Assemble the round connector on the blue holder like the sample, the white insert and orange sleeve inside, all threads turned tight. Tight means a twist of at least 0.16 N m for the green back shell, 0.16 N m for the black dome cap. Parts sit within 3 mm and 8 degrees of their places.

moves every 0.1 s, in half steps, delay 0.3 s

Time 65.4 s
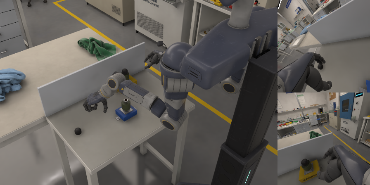C540 R509739592428570496494500600029t515516624i515577625m507544574r490540566l478539559e613722526 L444756513500600500599500485063t515492624i523415625m506414625r490460566l478461560e535720465

L430530459501466502500
L454536473499472503500
L479534486499482503500
L494520495501492502500
hold
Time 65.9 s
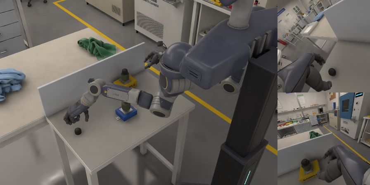C540 R509739592428570496494500600029t515516624i515577625m507544574r490540566l478539559e613722526 L424761502501600501599499516063t515492624i523415625m506414625r490460566l478461560e524714478

hold
hold
hold
hold
hold
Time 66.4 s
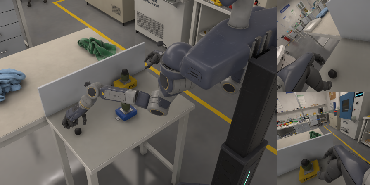C540 R509739592428570496494500600029t515516624i515577625m507544574r490540566l478539559e613722526 L421766500500600500597500525063t515492624i523415625m506414625r490460566l478461560e521713479

hold
L503514501t500494500i501505500m500505500
L504532505
L504542505i500505500m500505500
L503544501t500496500i500504500m500505500
L502538499t500496500m500502500l500500499
L502526499t501484498i499508499m500507499r500500498l501499498
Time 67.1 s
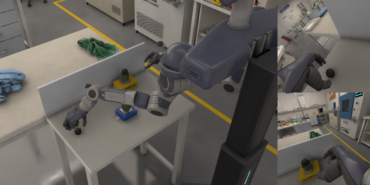C540 R509739592428570496494500600029t515516624i515577625m507544574r490540566l478539559e613722526 L421771501500600500597500525054t515487624i524419625m506418625r490460566l478461560e521713479

L501512497t500496500i500503500m500502500r499500500l501500500
Lt501485497i499508499m500509498r500500498l500500498
Lt499507501i500497501m500498501r500500501l500500501
L502498499
Lt499511501i501495500
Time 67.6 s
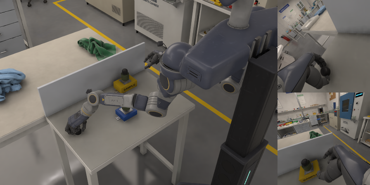C540 R509739592428570496494500600029t515516624i515577625m507544574r490540566l478539559e613722526 L421779501500600500597500525037t516477624i523426625m506425625r490460565l479461559e519714477

Lt500505500
Lt500495500i500506500m500505500
Lt500494500i500504500
Li500505500m500505500
Lt500496500i500505500m500505500
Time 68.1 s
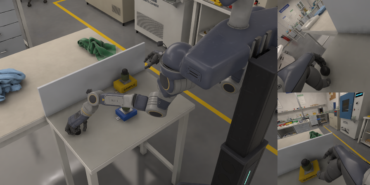C540 R509739592428570496494500600029t515516624i515577625m507544574r490540566l478539559e613722526 L421779502500600500597500525046t515484624i524423625m506423626r490460566l479461560e519714477

Lt500497500m500505500
Lt500497500i500505500m500505500
Lt500496500i500505500m500506500
Lt500501500i500505500m500500499
Lt500494498i499502499m500503498
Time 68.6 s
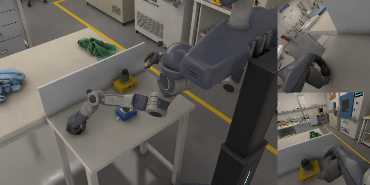C540 R509739592428570496494500600029t515516624i515577625m507544574r490540566l478539559e613722526 L421779502500600500597500525030t515477624i524431625m506431626r490460566l479461560e519714477

Lt501484496i499505498m500506497r500500497l500500498
Lt502480495i499506498m500509497l501500497
Lt502484497m500508498r500500497
L502492499t501486497i499507498r500500497l501499497
L502474499i499508498r500500497e504494511
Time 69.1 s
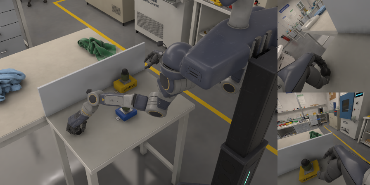C540 R509739592428570496494500600029t515516624i515577625m507544574r490540566l478539559e613722526 L421779502500600500597500525027t515475624i524434625m506433625r490460564l479461559e519714477

L504452501500496500500m500508497r500500497l500500498
L514434504500488500500t501485496r500500497l500500498
L527428512500480500500
L543434522499472498500t501483496i498508498m499509497r500499497l500499498
L558446530499468498500t502481494i498510497m499510496l500499498
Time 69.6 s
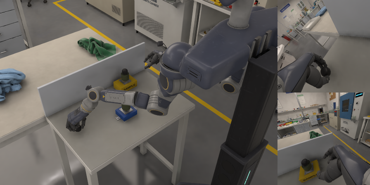C540 R509739592428570496494500600029t515516624i515577625m507544574r490540566l478539559e613722526 L422772502500600500596500527026t515475624i524434625m506434625r490460560l479460555e521713479

L568460537500466500500t502479494m500511496
L573472540500464500500i499511497m500511496r499499499l500499499
L573478540499464498500l500499499
L574482542499466498500r499498499e523476533
L576486541498466501500e523474533
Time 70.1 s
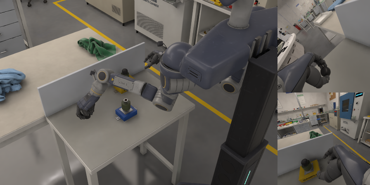C540 R509739592428570496494500600029t515516624i515577625m507544574r490540566l478539559e613722526 L436757510500600501585500553026t515474624i524434625m506434625r491459557l479459552e528711484

L576486541500466500500
L575484539499466498500
L575486539499466498500
L575486539499466498500
L573488540499466498500
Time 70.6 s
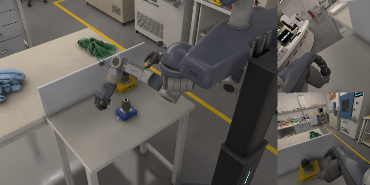C540 R509739592428570496494500600029t515516624i515577625m507544574r490540566l478539559e613722526 L456752521499600501563500578026t515474624i524434625m506434625r490457556l478458551e535705491

L571490540500466500500
L565496534502470499500
L548504525502476499500
L530510514499484498500
hold
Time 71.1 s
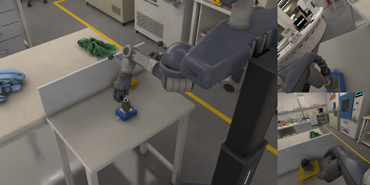C540 R509739593428570496494500600029t515516624i515577625m507544574r490540566l478539559e613722526 L477749533499600500535500594026t515474624i524434625m506434625r490457556l478458551e538697499

L502500499502498499500
hold
hold
L501500496
hold
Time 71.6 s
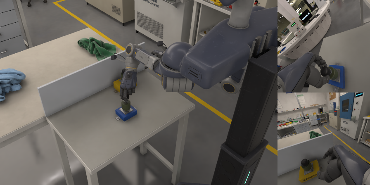C540 R509739593428570496494500600029t515516624i515577625m507544574r490540566l478539559e613722526 L482751536500600500525500597026t515474624i524434625m506434625r490457556l478458551e538693501

L498506494
L497516490e500500500
L499520490
L501518496
L501512496
hold
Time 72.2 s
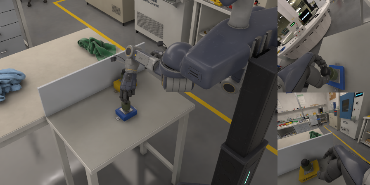C540 R509740592428570496494500600029t515516624i515577625m507544574r490540566l478539559e613722526 L482753535500600500525500597026t515474624i524434625m506434625r490457556l478458551e538694501

hold
L501500497500522500500
L501500497500548500500
L501502496500576500500t500479494
L501502496500596500500
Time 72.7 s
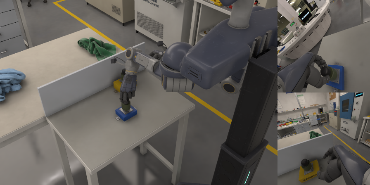C540 R509739593428570496494500600029t515516624i515577625m507544574r490540566l478539559e613722526 L482755535500600500527500596026t516475624i524434625m506434625r490457556l478458551e538694501

L501502496500604500500e540566408
L501502496500606500500
L501502496500606500500
L501502496500606500500
L501502496500606500500
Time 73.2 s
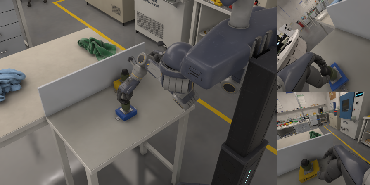C540 R510739593428570496494500600029t515516624i515577625m507544574r490540566l478539559e613722526 L482755535500600500588500547025t516475624i524434625m506434625r490457556l478458551e549708484

L501502496500606500500
L501502496500604500500
L501500496500602500500
L501500496500600500500e465506475
L501502496500598500500e464502499
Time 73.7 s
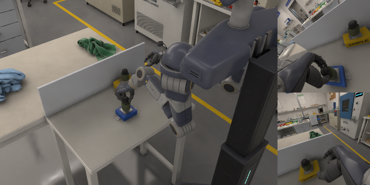C540 R509739592428570496494500600029t515516624i515577625m507544574r490540566l478539559e613722526 L482756535500600500587500451025t516474624i524434625m506434625r490457556l478458551e543722456

L501502496500598500500e464498524
L501502496500600500500t499479494
L501502496500602500500
L499502496499604498500
L499502496499606498500
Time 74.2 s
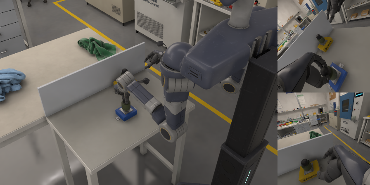C540 R509739592428570496494500600029t515516624i515577625m507544574r490540566l478539559e613722526 L482756535499600500513500401025t516474624i524434625m506434625r490457556l478458551e533723452

L499500496500606500500
L499500496500606500500
L499500496500606500500
L499500496500606500500
L499500498498606501500
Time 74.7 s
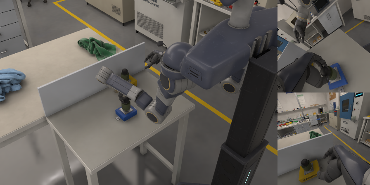C540 R509739592428570496494500600029t515516624i515577625m507544574r490540566l478539559e613722526 L482756535499600500424500435025t515474624i524434625m506434625r490457556l478458551e519716472

L499500498498592501500
L499500496500570500500
L499500496500544500500
hold
L499500496500504500500
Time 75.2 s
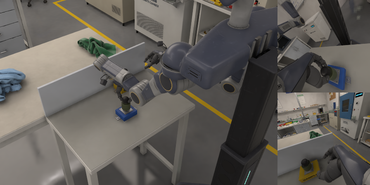C540 R509739592428570496494500600029t515516624i515577625m507544574r490540566l478539559e613722526 L482756535500600500402500521025t515474624i524434625m506434625r490457556l478458551e503703485

hold
Lt501480494i498510497m500510496
L499500498t500490498i499505499m500505499
Lt501500500i500499500m500501500
Lt500502500i500498500m500499500
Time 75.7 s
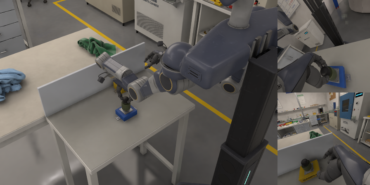C540 R509739592428570496494500600029t515516624i515577625m507544574r490540566l478539559e613722526 L482756535500600500406500534025t514474624i524434625m506434625r490457556l478458551e501700487

L499500498501498502500t500503500i500497500m500498500
L499500498501484502500t500504500i500497500m500497500
L501500497500462500500t500504500i500494500m500494500r500502502l500501502
L501500497500436500500m500494499r500501504l500501503
L501498497500414500500t501502500m501496500r501503505l501502506e540544468
L503498497502402499500m501499500r500501506l500501504
L503498497502396499500r500500504l500500503
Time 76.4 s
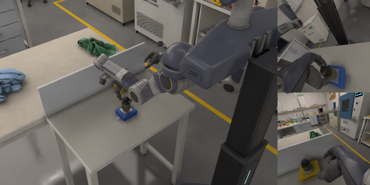C540 R509739593428570496494500600029t515516624i515577625m507544574r490540566l478539559e613722526 L481756535500600500401500513037t514479624i524427625m506428626r490458557l478459552e502702485

L501498497500396500500r500500504l500500502
L501498497500396500500r500500502
L501500497500396500500r500500502
L501500497500396500500l501500501
L501498497500400500500r500500501
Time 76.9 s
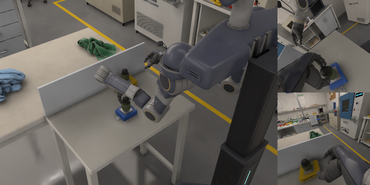C540 R509739592428570496494500600029t515516624i515577625m507544574r490540566l478539559e613722526 L481756535500600500432500427041t515481624i524425625m507425625r490460564l478460558e517716473

L501498497502404499500
L502498499502404499500l500501501e534506447
L503498501500404500500e533500473
L503498501500404500500e533498498
L502500499500404500500e536496520
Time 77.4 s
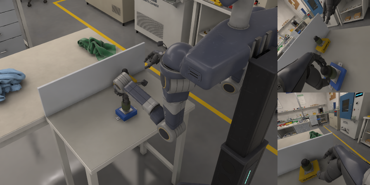C540 R509739592428570496494500600029t515516624i515577625m507544574r490540566l478539559e613722526 L481756534500600500521500402041t515481624i524425625m507425625r490460566l479460559e532723453

L504500499500402500500
L504500499500398500500
L504502499499394498500e546468592
L504500499499394498500
L504500501497394499500
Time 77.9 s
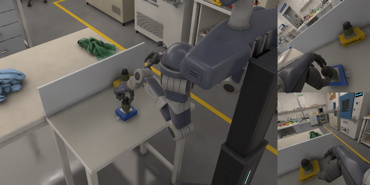C540 R509739592428570496494500600029t515516624i515577625m507544574r490540566l478539559e613722526 L481755534500600501591501458041t515481624i524425625m507425625r490460566l478461560e541723453

L502500499497394499500e510436618
L502498499499394498500
L501498497499396498500e469424606
L499496498498402501500
L499496498500420500500
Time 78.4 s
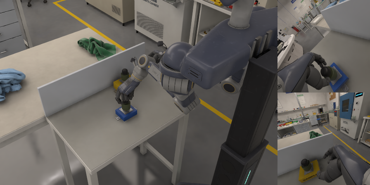C540 R510739593428570496494500600029t515516624i515577625m507544574r490540566l478539559e613722526 L482756535500600501584500554041t515481624i524425625m507425625r490460566l478461560e549711480

L499496496500444500500
L501498497500472500500
L501498497
hold
L501500497500500500500
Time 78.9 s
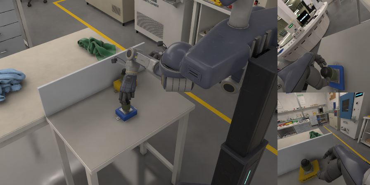C540 R509739593428570496494500600029t515516624i515577625m507544574r490540566l478539559e613722526 L481755535500600500527500596041t515481624i524425625m507425625r490460566l478461560e539695500

hold
L499498498
hold
Li499501500m500501500
Lt500495500i499505500m500505500
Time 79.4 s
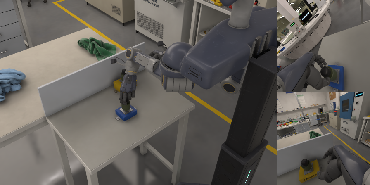C540 R510739592428570496494500600029t515516624i515577625m507544574r490540566l478539559e613722526 L482756535500600500525501597041t515481624i524425625m507425625r490460566l478461560e538694501

Li500505500
Li500505500m500505500
Lt500501500i500505500m500505500
Li500505500m500505500
Li500505500m500505500
Lt500495499i500502499m500502499
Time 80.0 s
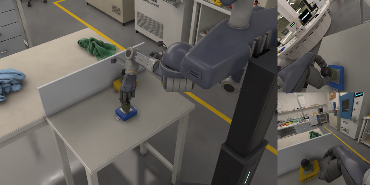C540 R510739593428570496494500600029t515516624i515577625m507544574r490540566l478539559e613722526 L482755535500600500526500597032t515477624i524430625m507430625r490460566l478461560e538694501

Lt501485497i499505498m499506497r500500498l501499498
Lt502478495i499509497m499509496r500500497
Lt502478494i498510497m499510496l501500497
L501498497502514499500t502479494i498512497m500511496r500500497l500500498
L501498496502536499500t502479494m500512496r500500497l500500498
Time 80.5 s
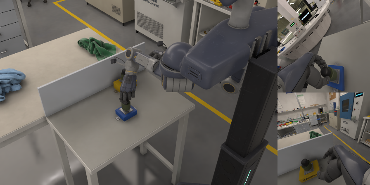C540 R509739592428570496494500600029t515516624i515577625m507544574r490540566l478539559e613722526 L482756535500600500526500597027t515476624i524434625m506434625r490460565l479461558e538694501

L501498496500562500500r500500497l500500498
L499500498500586500500m500511496r500500497l501499498e552552438
L499500498500600500500
L499500498500604500500t500478494r500499497l500499498
L499500498500604500500
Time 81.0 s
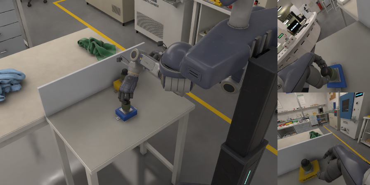C540 R509739592428570496494500600029t515516624i515577625m507544574r490540566l478539559e613722526 L482756535500600500558500582026t516475624i523435625m506435625r490460561l479460555e543699496

L499500498500604500500
L499500498500606500500r499499498l500499498
L499500498500606500500
L499500498500602500500
L499500498500600500500t499478494m500510496r500498499
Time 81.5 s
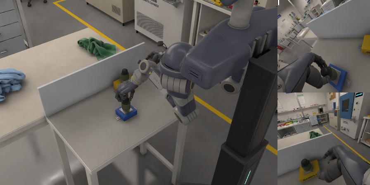C540 R510739592428570496494500600029t515516624i515577625m507544574r490540566l478539559e613722526 L481756535500600500600500496026t516475624i523435625m506435625r490459557l479459553e549716469

L499500498500598500500e463510468
L499500498502596499500e463504491
L499500496501596497500e466500517
L499500496499598498500
L499500496500600500500
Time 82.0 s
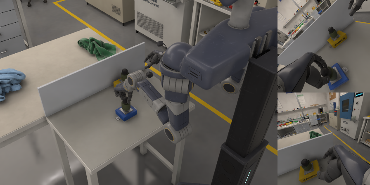C540 R509739592428570496494500600029t515516624i515577625m507544574r490540566l478539559e613722526 L482756535499600500553500415026t515476624i523435625m506435625r490457555l478458551e538723451

L499500498500602500500
L499500498499604498500
L499500498499606498500
L499500498499606498500
L499498498497606499500
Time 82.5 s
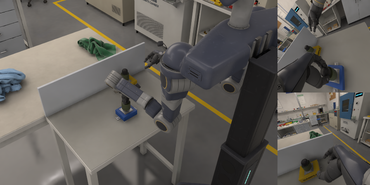C540 R509739592428570496494500600029t515516624i515577625m507544574r490540566l478539559e613722526 L482756535499600500462500407026t515476624i523435625m506435625r490457555l478458551e529721463

L499498498498606501500
L497498499498604501500
L497498497498598501500
L497498497498578501500
L497498499497554499500
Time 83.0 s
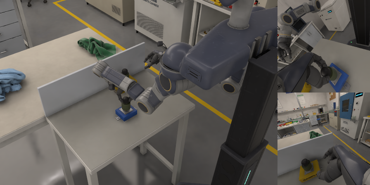C540 R509739592428570496494500600029t515516624i515577625m507544574r490540566l478539559e613722526 L482756535499600501404500472026t515476624i523435625m506435625r490457555l478458551e510710480

L497498499497528499500
hold
hold
Lt499485496i499507498m500506498
Lt500497500i500502500m500502500
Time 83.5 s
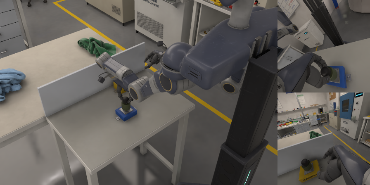C540 R509739592428570496494500600029t515516624i515577625m507544574r490540566l478539559e613722526 L482756535501600501406500535026t516475624i524435625m506435625r490457555l478458551e502700488

L499498498499496503500t500501500i500499500m500499500
L499498498498492501500t500503500i500498500m500498500
L497498497498476501500t499503500i499497500m500497500
L497498497500452500500t500505500i499494500m500493500r500501501l500500501
L499498496500426500500t499503500i500493500r500502504l500502504
L501496496500406500500i500495500m500495500l500501503
L501498496500398500500i500498500r500502506l501502505
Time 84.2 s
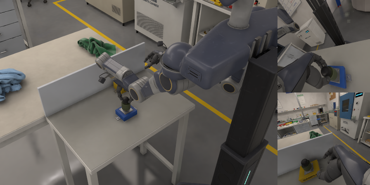C540 R509739593428570496494500600029t515516624i515577625m507544574r490540566l478539559e613722526 L482756535500600500404500527032t516478625i524431626m507432625r490457555l478458551e503701487

L501498496500396500500t500499500r500500504l500500503
L499498498500396500500r500500503l500500503e569542453
L500498500500396500500r500500502l500500502
L499500498500396500500r500500502
L501498497500396500500r500500502
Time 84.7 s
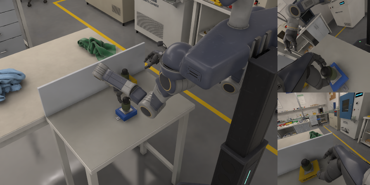C540 R509739592428570496494500600029t515516624i515577625m507544574r490540566l478539559e613722526 L482756535500600500417500444041t515481625i523425626m507426625r490460562l478460556e515714475

L501498497500400500500r500500502l501500501
L502498499502404499500
L502498499502404499500e532506456
L500498500502404499500l500501501e536500482
L503500501500404500500e538494507
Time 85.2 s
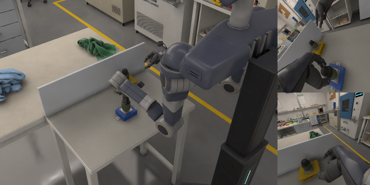C540 R509739592428570496494500600029t515516624i515577625m507544574r490540566l478539559e613722526 L481756535500600499492499400040t515480625i523425626m507426625r490459565l478460558e531723456

L502500499500402500500e539490532
L504500499500400500500
L504502499499396498500
L503502497497394499500
L503500497497394499500
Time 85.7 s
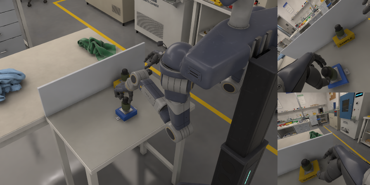C540 R509739592428570496494500600029t515516624i515577625m507544574r490540566l478539559e613722526 L481755535500600501580501440040t515480625i523425626m507426625r490459566l478461560e541722453

L502498499499394498500e525436618
L502498499499394498500
L504498499497394499500
L501498497498396501500
L499496498500408500500
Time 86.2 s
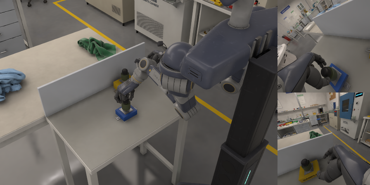C540 R509739592428570496494500600029t515516624i515577625m507544574r490540566l478539559e613722526 L481756535500600501594500534040t515480625i523425626m507426625r490459566l478461560e550712477

L499496498500428500500
L499498498500454500500
L501498497
L501498497502496499500
L501498497
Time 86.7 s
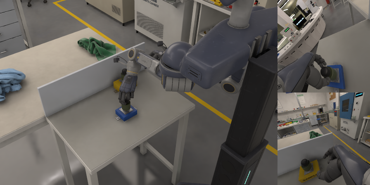C540 R509740593428570496494500600029t515516624i515577625m507544574r490540566l478539559e613722526 L482756535500600500533500594040t515480625i523425626m507426625r490459566l478461560e539695500

hold
Lt500495500i500506500m500505500
hold
Lt500495500i500506500m500505500
Lt500495500i500506500m500505500
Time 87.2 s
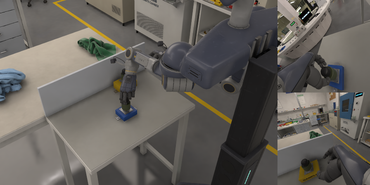C540 R510739592428570496494500600029t515516624i515577625m507544574r490540566l478539559e613722526 L482755535500600500525500597040t515480625i523425626m507426625r490459566l478461560e537694501

Lt499500500i500506500m500506500
Lt500496499i500503499m500502499
Lt501486496i499506497m499505497r500500498l501499498
Lt502477493i499509497m499508496r500500497
L501498497500512500500t502476493i499511497m499510496l501500497e510500499
L501498496500534500500m500511496r500500497l501500497
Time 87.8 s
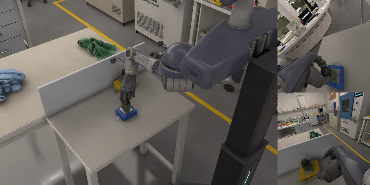C540 R509739592428570496494500600029t515516624i515577625m507544574r490540566l478539559e613722526 L481755535500600500525500597029t515477625i524433626m507432626r490459566l478461560e537694501

L501498496500560500500r500500497
L501498496500584500500i498511497l500500498
L501498497500600500500t501478493r500500497l500500498
L501498497501604502500e538566406
L501500497501604502500t500478493r500499497l500499498
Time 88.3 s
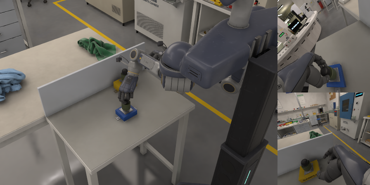C540 R510739593428570496494500600029t515516624i515577625m507544574r490540566l478539559e613722526 L482756535500600500556500583026t516474624i524434625m506433625r490459561l479460555e543698497

L499498498500606500500
L499498498500606500500
L499498498500604500500r499499498l500499498
L499498498500604500500
L499498498500602500500
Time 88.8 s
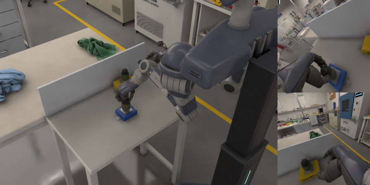C540 R510739592428570496494500600029t515516624i515577625m507544574r490540566l478539559e613722526 L482756535500600500600500498026t516474624i524434625m506433625r490459558l479460553e550715471

L499498498502600499500e459512463
L499498498502596499500e460506485
L501498497502596499500e464500513
L501498497500598500500e465494542
L499498498500600500500
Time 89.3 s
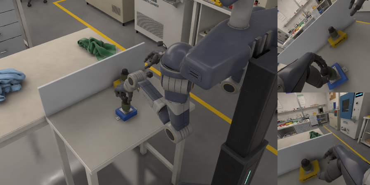C540 R509739592428570496494500600029t515516624i515577625m507544574r490540566l478539559e613722526 L482756535500600500555500416026t516474624i524434625m506433625r490458556l478459551e539723451

L499498498500602500500
L502498499502606499500
L502498499499606498500
L500498500500606500500
L502498499500606500500
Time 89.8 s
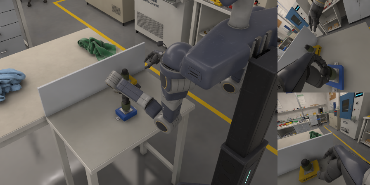C540 R509739592428570496494500600029t515516624i515577625m507544574r490540566l478539559e613722526 L482756535499600500464500407026t516474624i524434625m506433625r490458556l478459551e529721463

L502498499498606501500
L502498499498606501500t499478493m500509497r500499500
L501498497500600500500
L501498497500580500500
L501496497498558501500
